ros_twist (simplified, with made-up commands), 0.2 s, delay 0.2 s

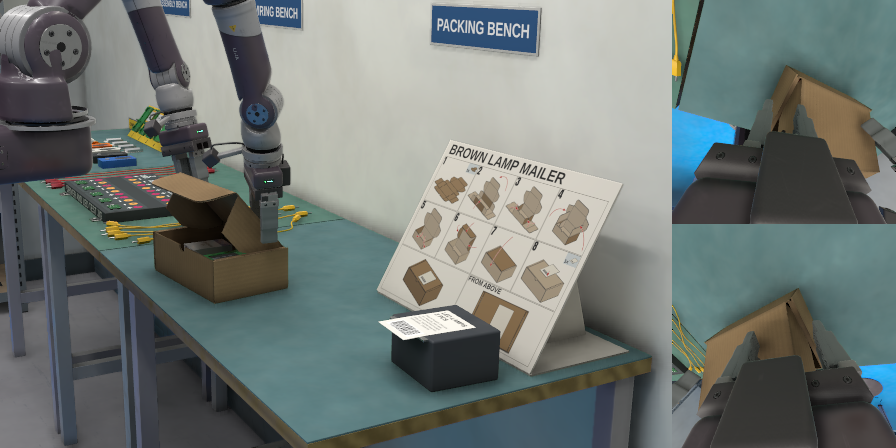R 465 -93 122, 13 21 -97, -30 -92 -24, 78. L 454 146 144, 10 -22 -97, 27 -93 24, 32. Base. Camera -365 -1501 546, 56 79 -25, 82 -57 0

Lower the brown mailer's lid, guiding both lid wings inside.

right_twist: {linear: {x: 0.000, y: 0.002, z: -0.004}, angular: {x: 0.00, y: 0.00, z: 0.00}}
right_gripper: {position: 0.078}
left_twist: {linear: {x: -0.201, y: -0.029, z: 0.021}, angular: {x: -0.01, y: 0.05, z: -0.21}}
left_gripper: {position: 0.000}
cmd_vel: {linear: {x: 0.000, y: 0.000}, angular: {z: 0.00}}
